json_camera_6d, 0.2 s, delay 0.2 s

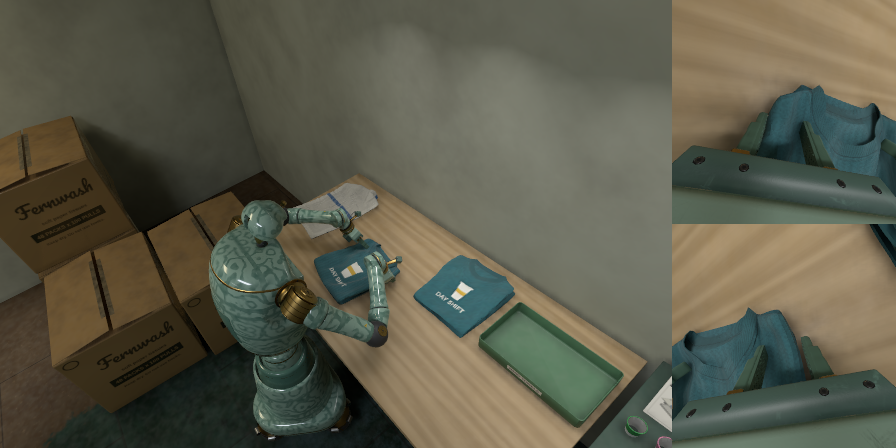R 236 226 1802, 40 34 85, 46 73 -50, 48. L 134 97 1965, 60 60 53, 40 35 -85, 46. Base. Camera 1428, -14 -73 -67
{"right": {"position": [0.236, 0.226, 1.802], "rotation": [0.793, -0.594, -0.134, 0.463, 0.731, -0.501], "gripper": 0.048}, "left": {"position": [0.134, 0.097, 1.965], "rotation": [0.694, -0.720, 0.026, 0.397, 0.353, -0.847], "gripper": 0.046}, "base": [0.000, 0.000, 0.000]}

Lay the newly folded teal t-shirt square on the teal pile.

{"right": {"position": [0.234, 0.224, 1.813], "rotation": [0.801, -0.584, -0.131, 0.467, 0.747, -0.473], "gripper": 0.044}, "left": {"position": [0.140, 0.106, 1.962], "rotation": [0.696, -0.717, 0.036, 0.383, 0.329, -0.863], "gripper": 0.042}, "base": [0.000, 0.000, 0.000]}
